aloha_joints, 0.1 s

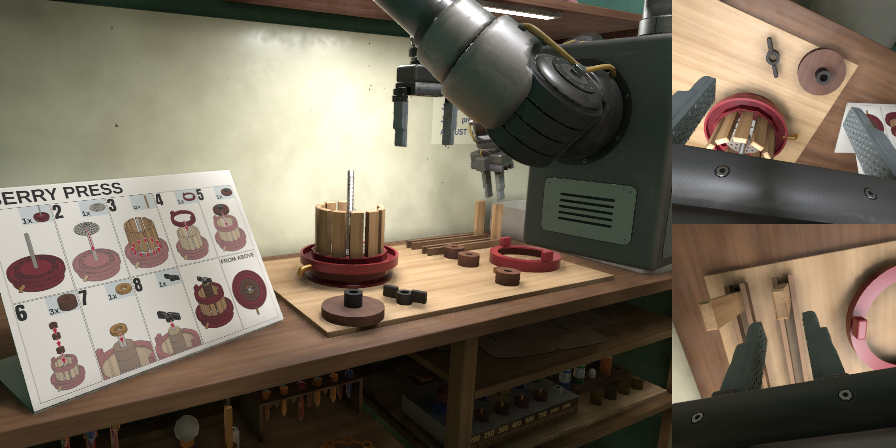R joints 115 29 -135 76 -76 20 47, 599 -417 963, -3 -24 -97, -99 12 0, 32. L joints 133 24 -91 128 -76 40 -160, 363 133 1132, 0 0 -100, 0 100 0, 110. Torso joints 693. Base. Camera -278 831 1169, 77 -60 -20, -61 -79 2
[2.319, 0.412, -1.591, 2.240, -1.324, 0.705, -2.799, 1.00, 2.016, 0.503, -2.353, 1.323, -1.322, 0.351, 0.816, 0.29, 0.693, 0.000, 0.000, 0.000]

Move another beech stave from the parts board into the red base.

[2.319, 0.414, -1.591, 2.242, -1.324, 0.705, -2.798, 1.00, 2.003, 0.530, -2.368, 1.283, -1.322, 0.345, 0.807, 0.29, 0.693, 0.000, 0.000, 0.000]
